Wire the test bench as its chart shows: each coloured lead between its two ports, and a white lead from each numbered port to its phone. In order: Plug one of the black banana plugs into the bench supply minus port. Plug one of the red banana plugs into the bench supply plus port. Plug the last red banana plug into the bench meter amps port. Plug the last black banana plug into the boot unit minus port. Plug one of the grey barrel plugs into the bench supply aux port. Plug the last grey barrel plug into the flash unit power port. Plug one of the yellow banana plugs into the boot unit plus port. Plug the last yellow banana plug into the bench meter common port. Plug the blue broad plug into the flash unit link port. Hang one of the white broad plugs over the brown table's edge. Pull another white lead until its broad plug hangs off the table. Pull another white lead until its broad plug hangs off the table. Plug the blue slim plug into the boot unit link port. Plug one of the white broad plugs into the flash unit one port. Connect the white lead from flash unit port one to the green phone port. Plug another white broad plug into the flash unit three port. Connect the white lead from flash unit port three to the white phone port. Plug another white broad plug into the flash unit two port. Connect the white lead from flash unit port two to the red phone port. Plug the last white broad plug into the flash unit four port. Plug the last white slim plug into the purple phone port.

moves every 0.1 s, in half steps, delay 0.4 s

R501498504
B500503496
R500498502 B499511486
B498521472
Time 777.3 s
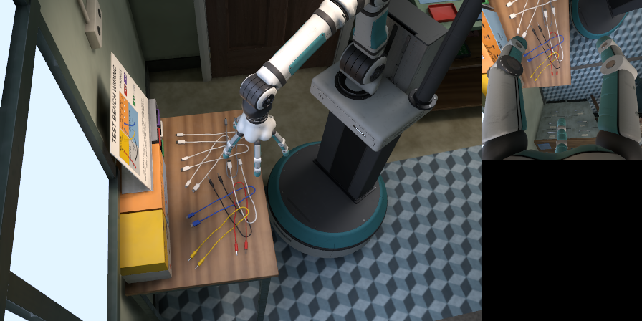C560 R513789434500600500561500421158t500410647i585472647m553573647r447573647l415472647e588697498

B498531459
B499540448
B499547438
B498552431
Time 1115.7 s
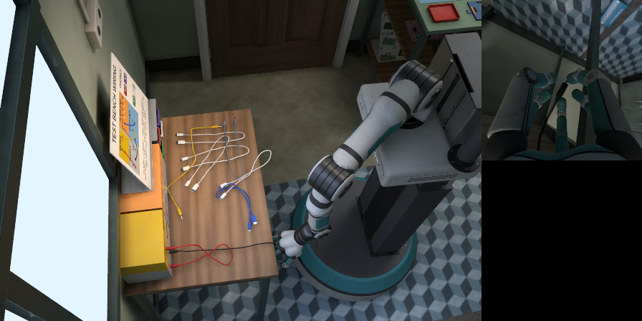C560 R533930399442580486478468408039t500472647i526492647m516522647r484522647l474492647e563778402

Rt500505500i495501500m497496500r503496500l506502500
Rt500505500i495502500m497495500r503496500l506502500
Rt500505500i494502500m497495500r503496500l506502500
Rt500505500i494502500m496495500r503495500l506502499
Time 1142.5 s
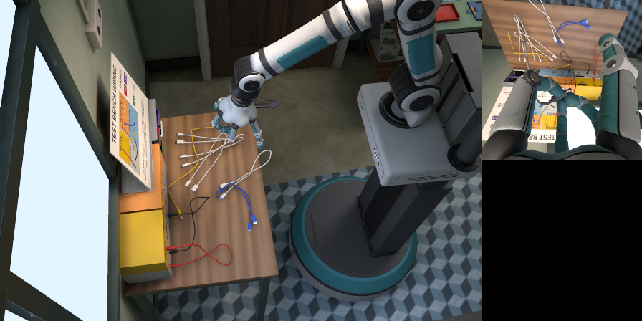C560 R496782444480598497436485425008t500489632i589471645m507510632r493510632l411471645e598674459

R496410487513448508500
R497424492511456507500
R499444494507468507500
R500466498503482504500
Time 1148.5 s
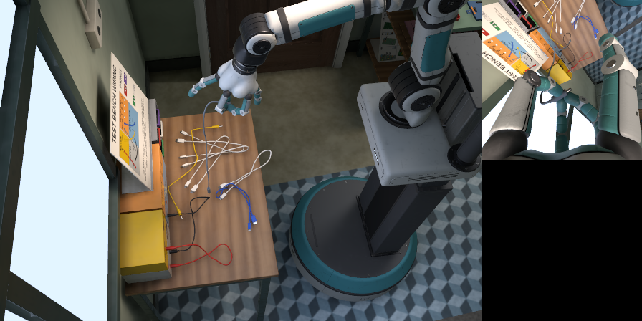C560 R494745438470595494508497400008t500489632i589471645m507510632r493510632l411471645e612670460

hold
hold
hold
hold
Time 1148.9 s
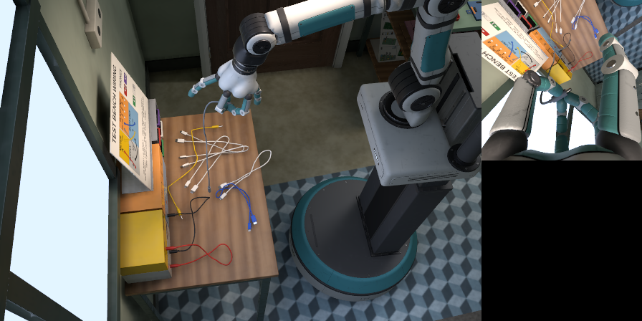C560 R494745438470595494508497400008t500489632i589471645m507510632r493510632l411471645e612670460

hold
hold
hold
hold
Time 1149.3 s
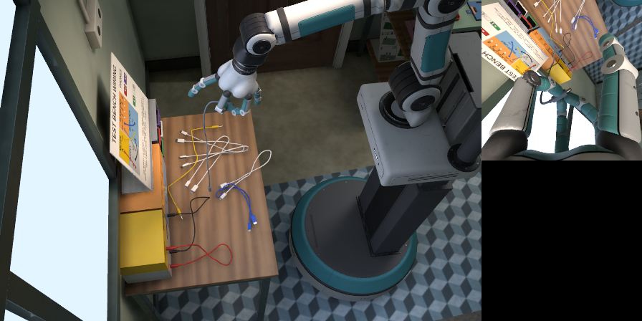C560 R494745438470595494508497400008t500489632i589471645m507510632r493510632l411471645e612670460

hold
hold
hold
hold
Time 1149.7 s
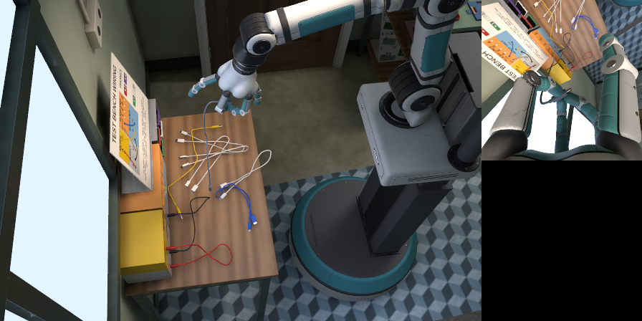C560 R494745438470595494508497400008t500489632i589471645m507510632r493510632l411471645e612670460

hold
hold
hold
R493498491
R481496475498498500500
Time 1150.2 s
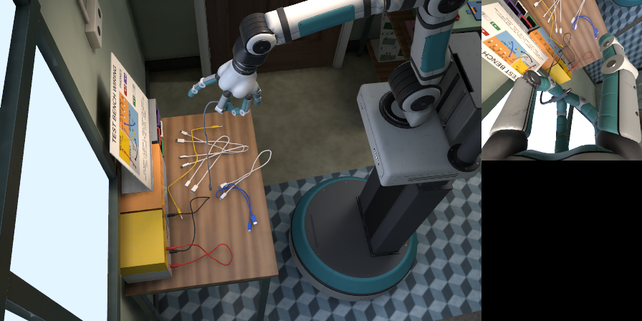C560 R494745438470595494508497400008t500489632i589471645m507510632r493510632l411471645e612670460

R464496453498498498500
R449494437498498498500
R443494426498498498500
R443492424496498500500
R443492424
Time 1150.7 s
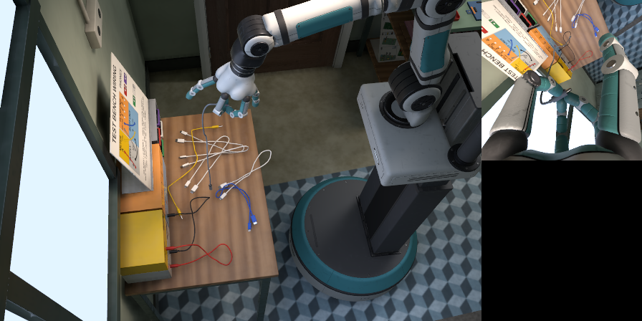C560 R492745435470595494509496400008t500489632i589471645m507510632r493510632l411471645e609671459

R445494427496500501500
R448502431496500501500
R455514440496500503500
R471532460
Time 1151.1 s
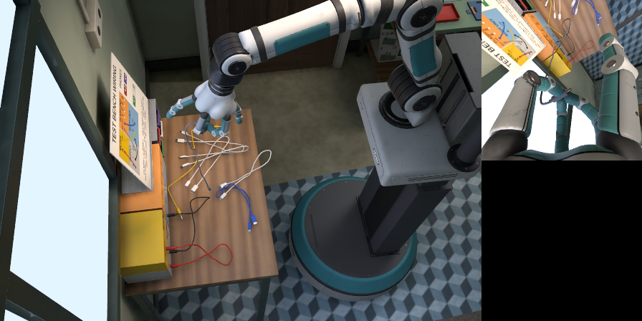C560 R479744419472596492510495401008t500489632i589471645m507510632r493510632l411471645e594675453

R486548482
R497556496
R502556502498500500500
R504550502
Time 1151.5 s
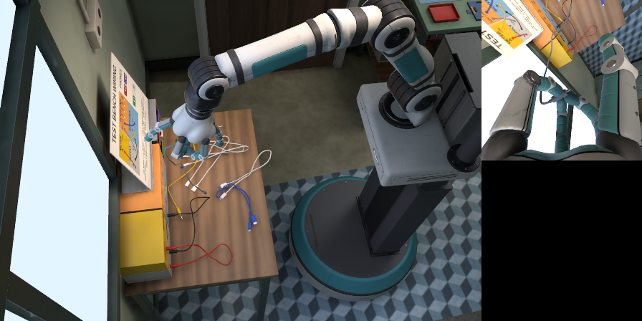C560 R467746402472595490510493401008t500489632i589471645m507510632r493510632l411471645e580684445

R502542502500500498500
R502538502502500496500
R502536502502500496500
R502532502500500496500
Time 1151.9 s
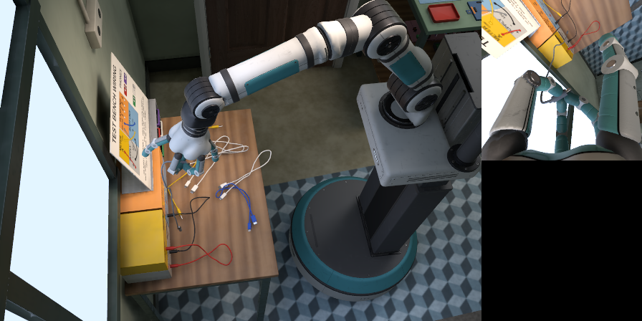C560 R466758400472595489510492401008t500489632i589471645m507510632r493510632l411471645e578685444

R503524504500500496500
R503514504
hold
hold
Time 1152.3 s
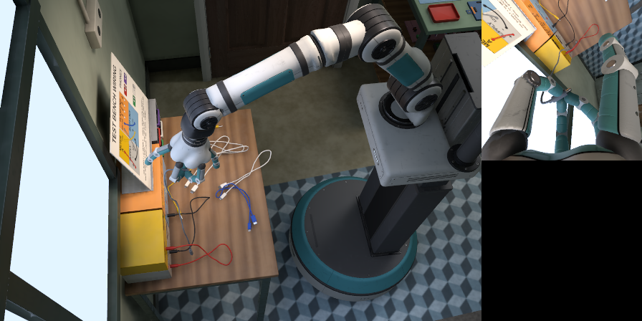C560 R465766400474596491510493401008t500489632i589471645m507510632r493510632l411471645e575687443

hold
hold
Rm494489491
hold
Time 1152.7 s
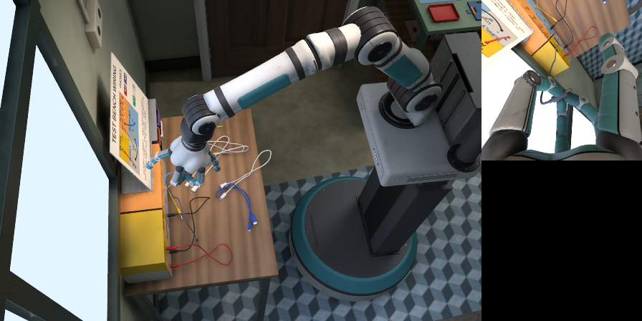C560 R466770400476597491510493401008t500489632i589471645m507510632r493510632l411471645e574688443

hold
R498486502
R494474501
R484470502
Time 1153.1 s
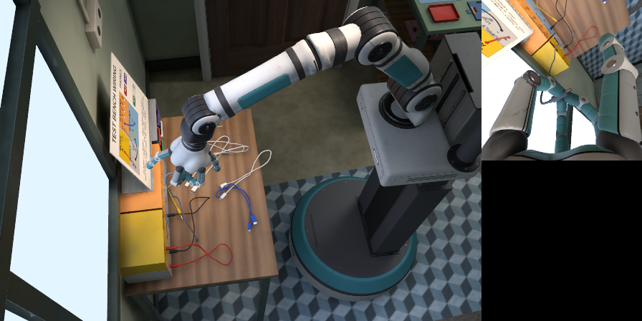C560 R466770400476597491510493401008t500489632i589471645m507510632r493510632l411471645e574688443

R474472501500498500500
R464482500
R460496499
R470510500
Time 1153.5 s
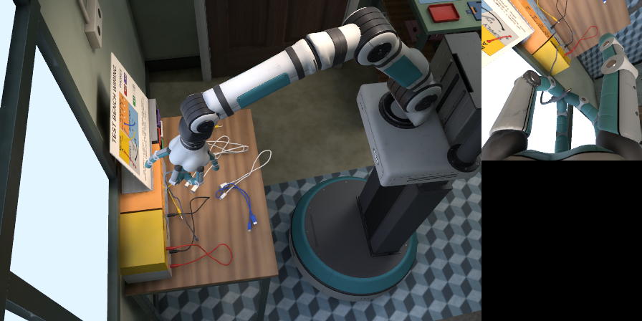C560 R465768400476597491510493401008t500489632i589471645m507510632r493510632l411471645e574689443

R482520502
R494526501500500502500
R502526502
R504524502
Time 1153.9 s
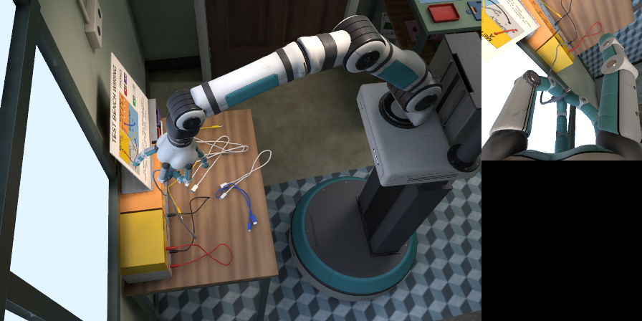C560 R457765399476597491511493401008t500489632i589471645m507510632r493510632l411471645e567694441

R503520504
hold
R502502502
hold
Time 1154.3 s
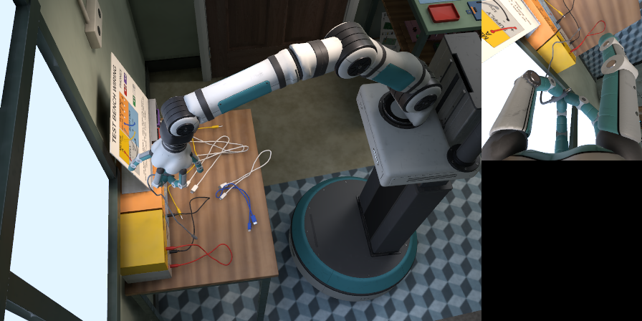C560 R454771399476597491511494401008t500489632i589471645m507510632r493510632l411471645e565697440

hold
hold
hold
hold
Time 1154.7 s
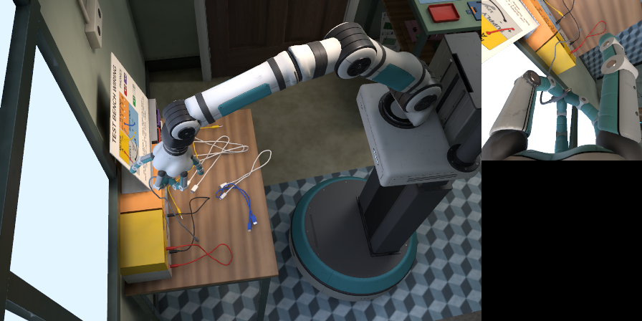C560 R454773399476597491511494401008t500489632i589471645m507510632r493510632l411471645e564697440

hold
R503484504
R503470504500500502500
R504452502
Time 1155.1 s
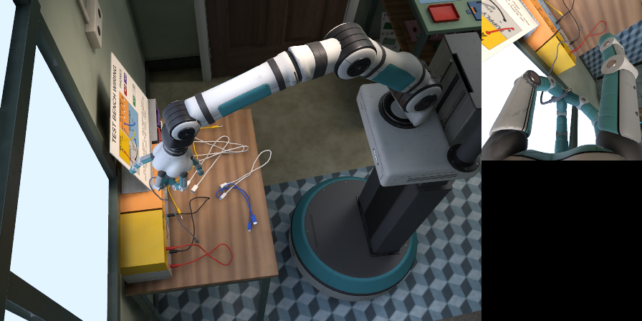C560 R454773399476597491511494401008t500489632i589471645m507510632r493510632l411471645e564697440

R502438502500500502500
R502428502500500504500
R504430502
R504430502498498504500
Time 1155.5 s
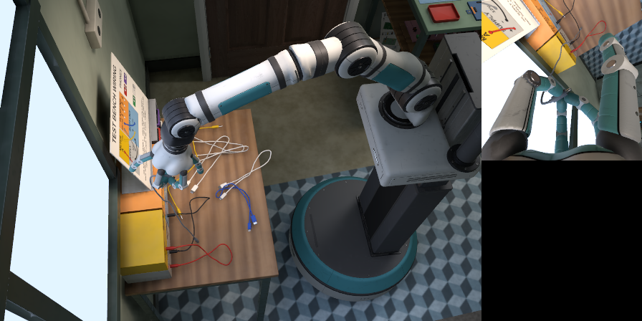C560 R454769399475596491511494401008t500489632i589471645m507510632r493510632l411471645e566696441

R501434504498498504500
R503446504500500504500
R504464502
R502482502
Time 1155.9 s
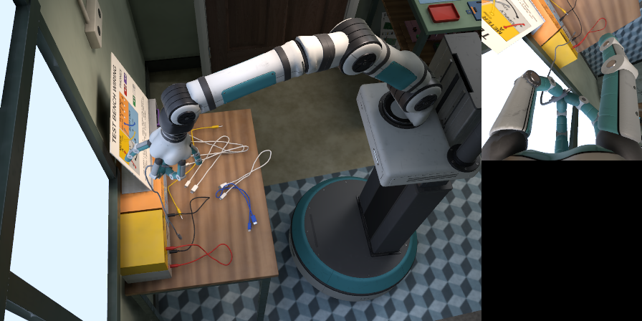C560 R454755399473596491511493401008t500489632i589471645m507510632r493510632l411471645e567694441

R502494502
hold
hold
hold
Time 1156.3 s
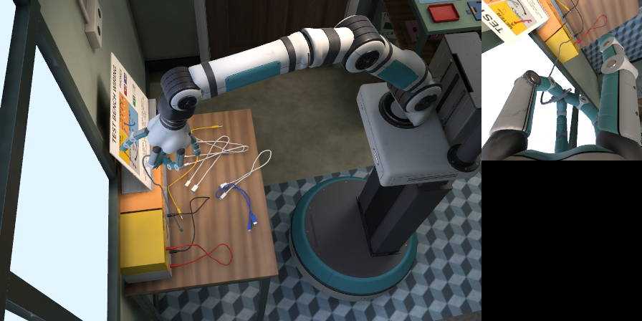C560 R454745399471595490512493401008t500489632i589471645m507510632r493510632l411471645e568693441

hold
hold
hold
hold
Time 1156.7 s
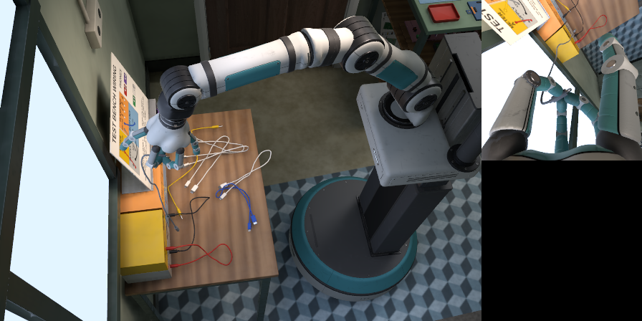C560 R454745399471595490512493401008t500489632i589471645m507510632r493510632l411471645e568693441

hold
hold
hold
hold
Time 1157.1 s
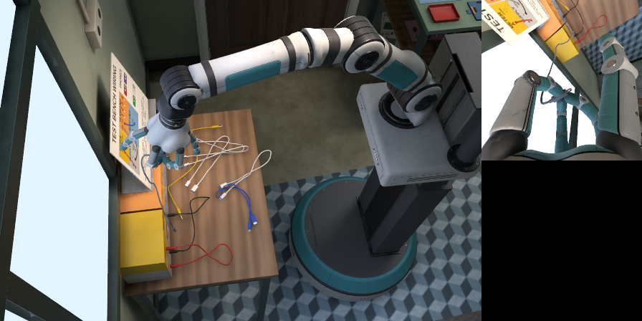C560 R454745399471595490512493401008t500489632i589471645m507510632r493510632l411471645e568693441

hold
hold
hold
hold
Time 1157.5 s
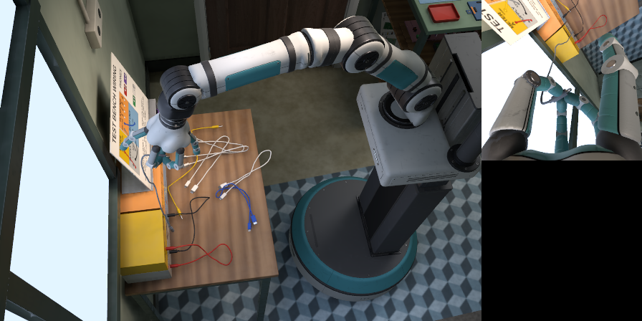C560 R454745399471595490512493401008t500489632i589471645m507510632r493510632l411471645e568693441

hold
hold
hold
hold
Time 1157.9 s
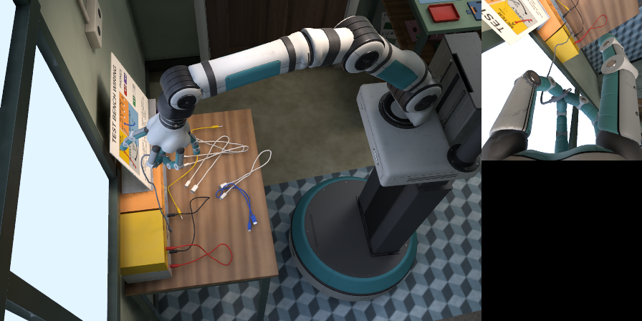C560 R454745399471595490512493401008t500489632i589471645m507510632r493510632l411471645e568693441

hold
hold
hold
hold
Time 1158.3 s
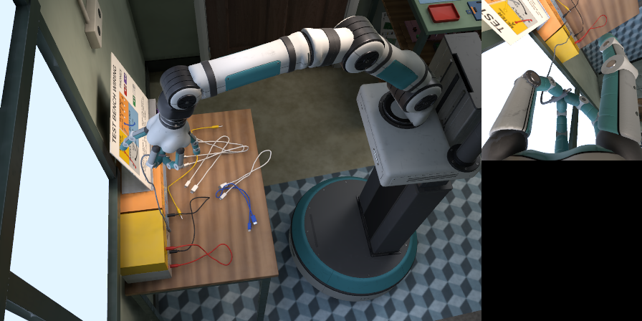C560 R454745399471595490512493401008t500489632i589471645m507510632r493510632l411471645e568693441

hold
hold
hold
hold
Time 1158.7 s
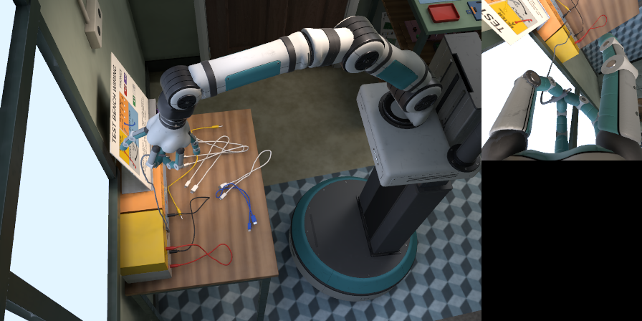C560 R454745399471595490512493401008t500489632i589471645m507510632r493510632l411471645e568693441

hold
R503498504
R509506505
R520514504
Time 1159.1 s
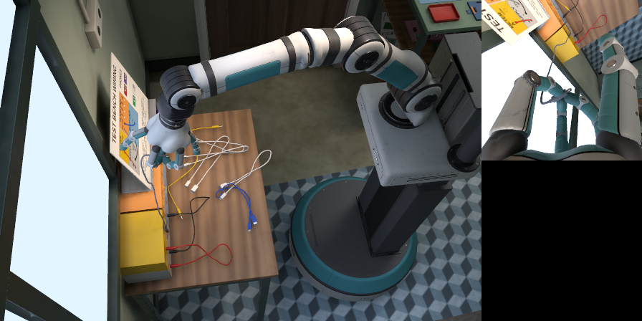C560 R454745399471595490512493401008t500489632i589471645m507510632r493510632l411471645e568693441

R534528504
R543540507500498500500
R537546507
R526548505500498498500
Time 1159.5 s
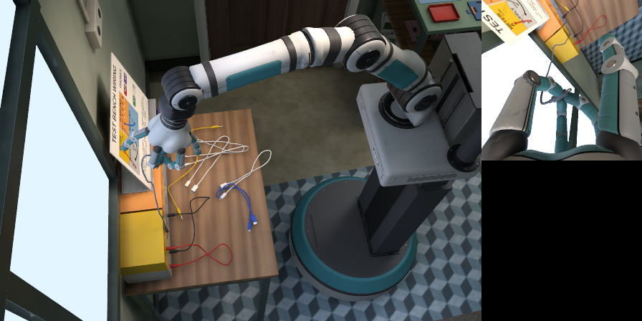C560 R456747399471595490512493401008t500489632i589471645m507510632r493510632l411471645e570692442

R514550504500500496500
R506550503500500496500
R504548502500500496500
R504546502500500496500
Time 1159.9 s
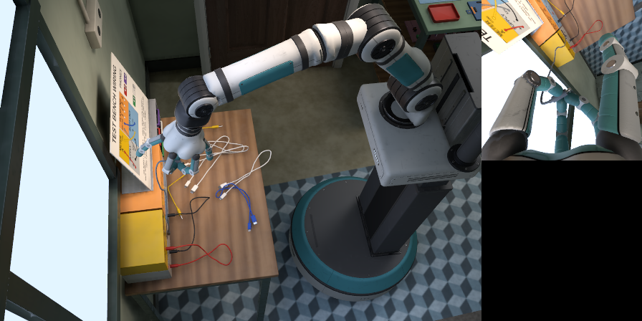C560 R463757400472595490513493401008t500489632i589471645m507510632r493510632l411471645e576687444

R504540502
R502532502500500498500
R504516502
hold
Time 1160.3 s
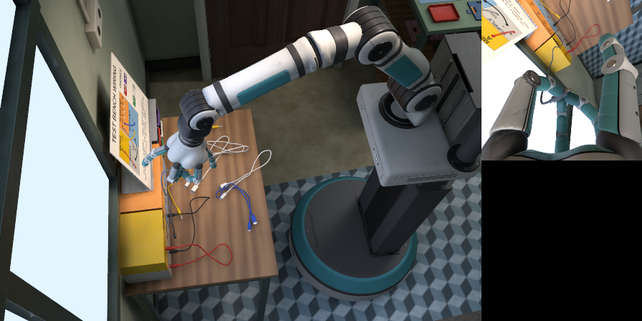C560 R464768400475596491512493401008t500489632i589471645m507510632r493510632l411471645e573689443

hold
hold
hold
hold
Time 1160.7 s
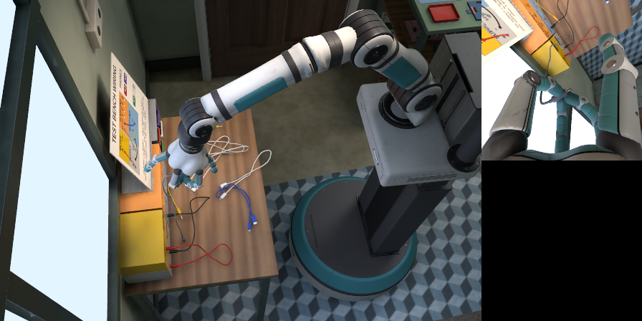C560 R464773400476597491512494401008t500489632i589471645m507510632r493510632l411471645e572690442

R501498504
hold
hold
hold
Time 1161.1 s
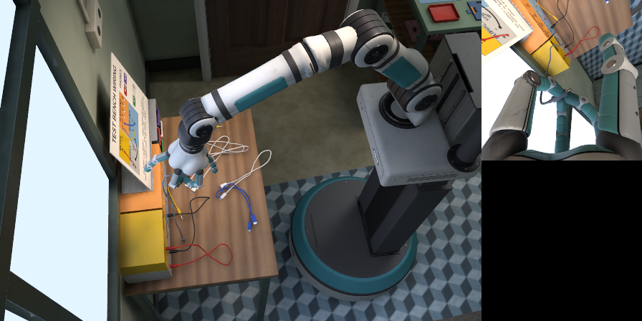C560 R464773400476597491512494401008t500489632i589471645m507510632r493510632l411471645e572690442

R504512502500500498500
R504530502502500496500
R504560502503500494500
R506584501503500492500
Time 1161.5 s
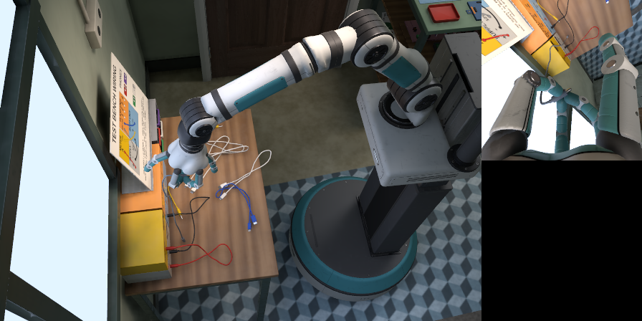C560 R464773400476597491512494401008t500489632i589471645m507510632r493510632l411471645e572690442

R514604502503500490500
R524610503503500490500
R542610505503502490500
R558602507503502488500
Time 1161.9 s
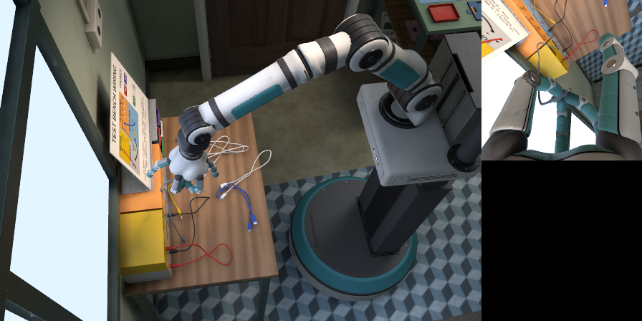C560 R464786400480598493512495401008t500489632i589471645m507510632r493510632l411471645e568694440

R573594509503500488500
R581586510503500490500
R588584509503500490500
R588582509503500490500
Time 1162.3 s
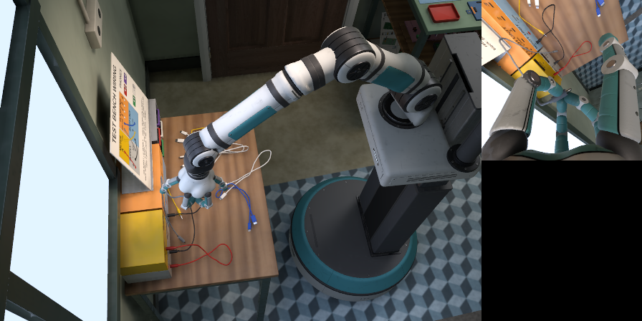C560 R471807401487599495511497401008t500489632i589471645m507510632r493510632l411471645e564698438

R588584509503500492500
R586584509501500494500
R588584509501500494500
R588582509
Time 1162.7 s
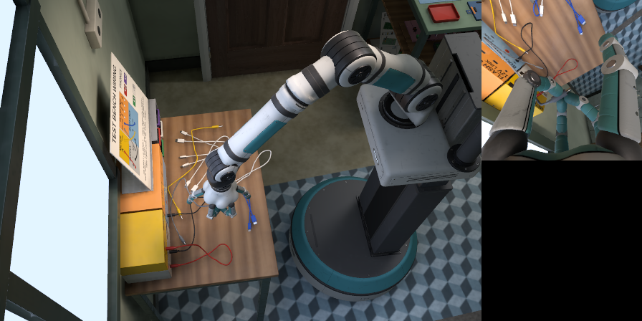C560 R489827402495600498511499401008t500489632i589471645m507510632r493510632l411471645e564699436

R588582509
R588582509
R587582511498502504500
R585578511495504507500
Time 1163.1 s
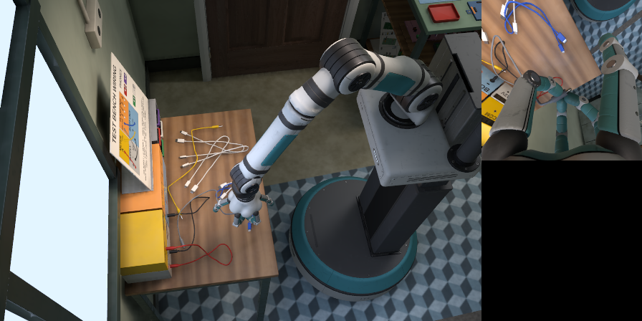C560 R510848404500600500511500401008t500489632i589471645m507510632r493510632l411471645e563702432

R567558508495506507500
R546538506493506509500
R533530506493504509500
R533528508495504509500
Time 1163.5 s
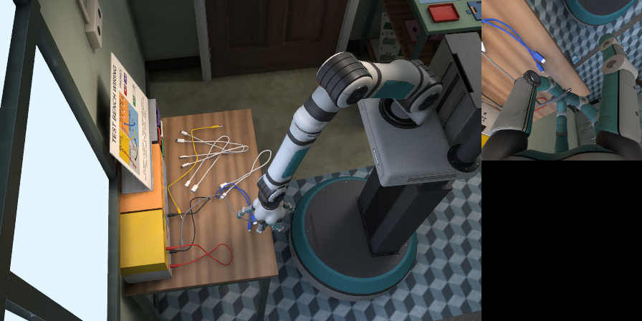C560 R528866406497600498509499400008t500489632i589471645m507510632r493510632l411471645e561708426

R533528506493506509500
R538530503494504513500
R542534503498502518500
R542536505501500524500
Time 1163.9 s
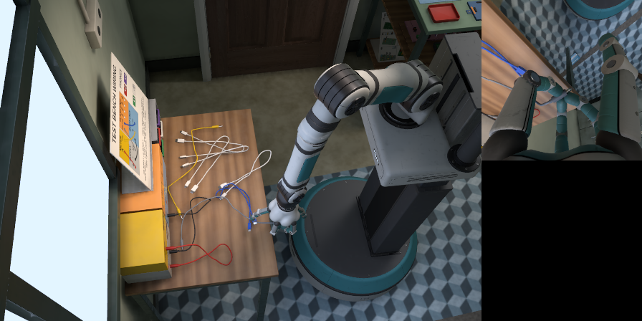C560 R537874407490599494506495400008t500489632i589471645m507510632r493510632l411471645e560712422

R540548505506496533500
R538562505510494546500
R528570505508494551500
R516570504502496553500
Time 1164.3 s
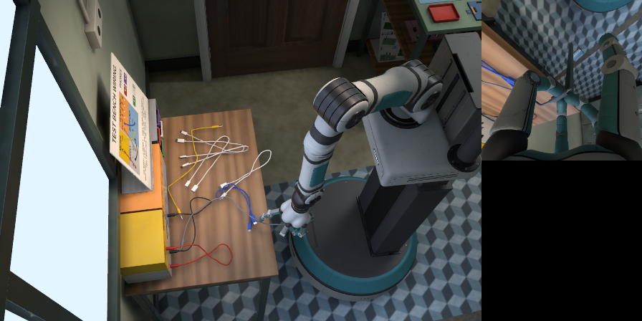C560 R544881408480598492504493400008t500489632i589471645m507510632r493510632l411471645e561717417

R508568503498498546500
R506564503495496538500
R504554502495496528500
R502542502
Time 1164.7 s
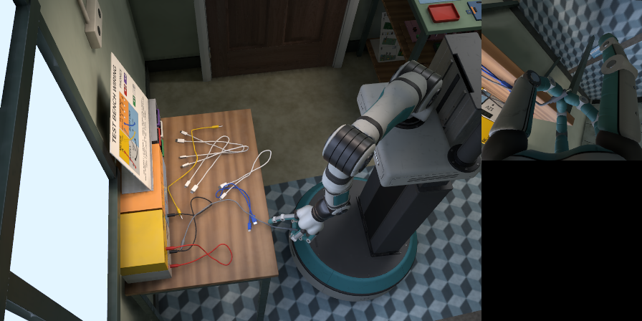C560 R549895408449586495509500400008t500489632i589471646m507510632r493510632l411471645e567737399

R500528500
R500512500
hold
hold
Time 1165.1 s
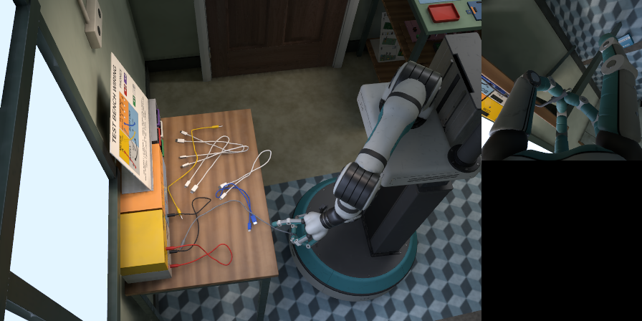C560 R549908409430571492512500401008t500489632i589471646m507510632r493510632l411471645e576767389

hold
hold
R500500500
R498500500
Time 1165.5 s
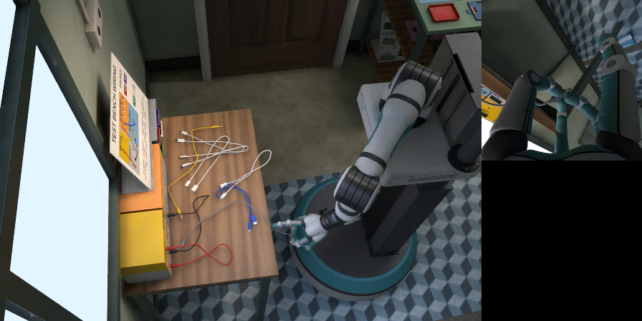C560 R549910409430570492511500401008t500489632i589471646m507510632r493510632l411471644e577768389

R498500500
hold
hold
hold
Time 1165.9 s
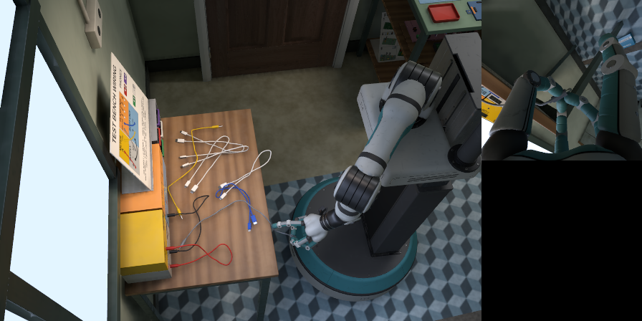C560 R549910408430570492511500401008t500489632i589471646m507510632r493510632l411471644e577768389

hold
Rt500509493m494492494r506492494
Rt500495507m502503505r498503505l501500501
Rt500466518i498501500m520526519r481527519l502501501
Rt500440518i497501501m536548518r465548518l503501502
Rt500436509m541556509r459557509l503501502
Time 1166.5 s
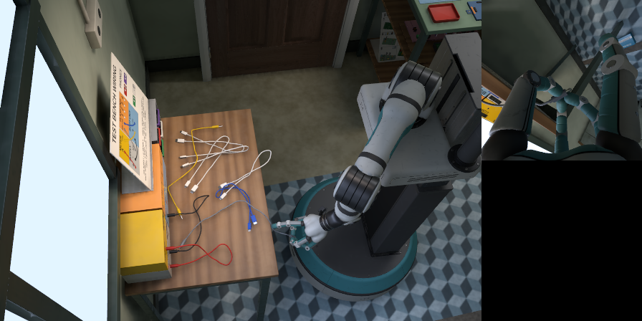C560 R549910408430571492511500401008t500489632i589471646m507510632r493510632l411471645e577768389

Rt500458500m526535500r473537500
Rt500474495m517523494r483523494
Rt500487496l502501500
hold
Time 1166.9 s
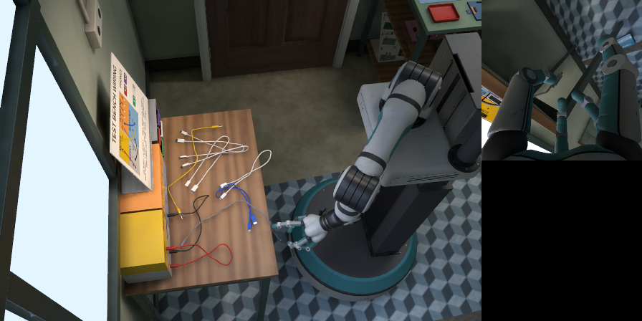C560 R549910408430571492511500401086t500447652i587472646m529540652r471540652l413472646e576768389

hold
hold
Rl499500500
hold
